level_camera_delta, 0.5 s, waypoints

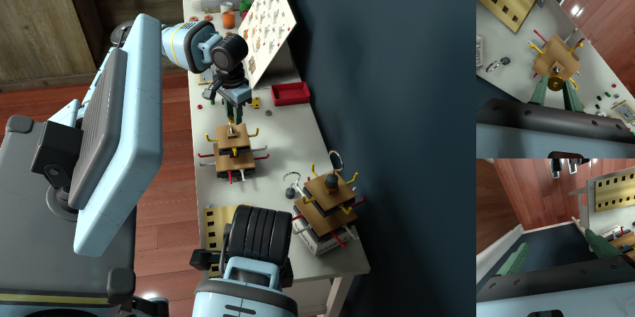R 13 655 266, 0 100 0, -13 0 99, 110. L -39 778 847, 0 100 0, -60 0 80, 30. Base. Camera 1837, -3 75 66, 100 3 0

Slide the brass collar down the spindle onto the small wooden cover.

L495511497500500500470 B500500500
